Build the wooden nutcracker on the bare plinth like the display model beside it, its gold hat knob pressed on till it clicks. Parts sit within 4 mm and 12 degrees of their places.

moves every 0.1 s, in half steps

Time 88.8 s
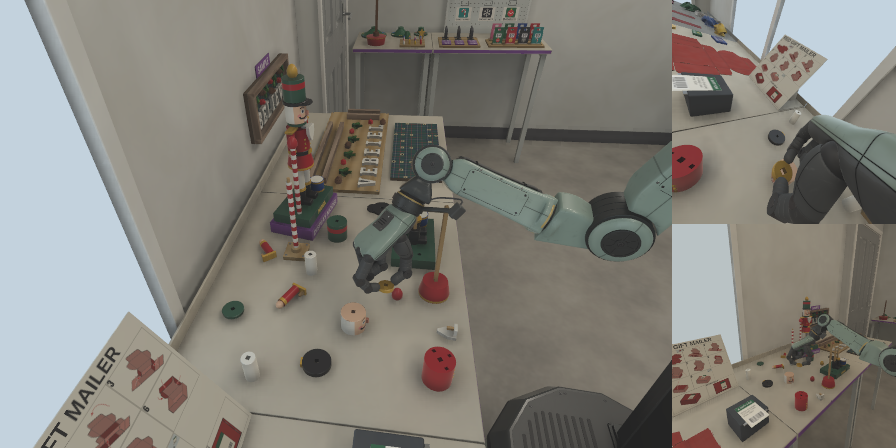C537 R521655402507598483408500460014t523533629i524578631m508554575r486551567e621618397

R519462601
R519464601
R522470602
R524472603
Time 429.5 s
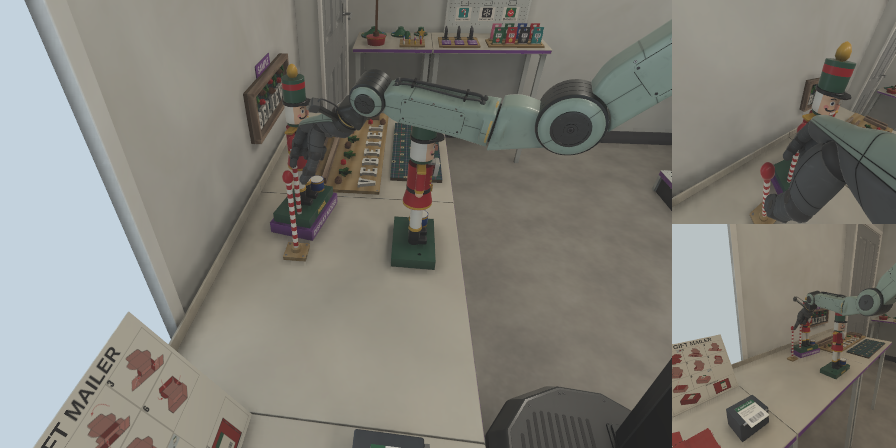C537 R475623463456588483465501594036t519519649i519595650m508552590r487548579e594573411

R491524500497512511500t500509500i500489500
R494516501498506508500t500505500i500497500
R496506500t501505499i501492499m500500499r500500499
Rt500499500i500498500m500501500r500500501
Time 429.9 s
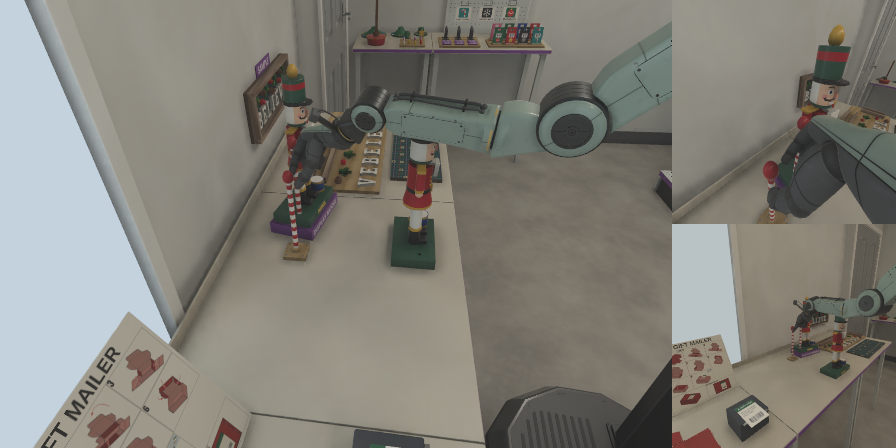C537 R474626463450585484470500595023t520527648i520586650m508552589r487548579e594573411

Rt500501500i500496500r500500501
Rt500502500i500497500
Rt501515497i502485497m500500497r500501497
Rt500501500i500499500m500500501r500501500
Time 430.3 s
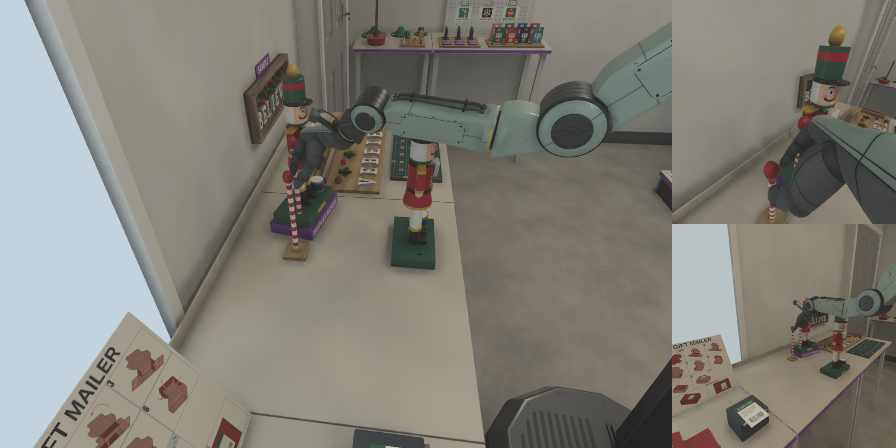C537 R473626463450585484470500595014t520532648i521579649m508553589r487549579e594573411

Rt500504500i500497500m500499500r500500499
R497508499500502500500t499495501i499507501m500500502r500499502
R494516497
R488522495501502502500r500500501
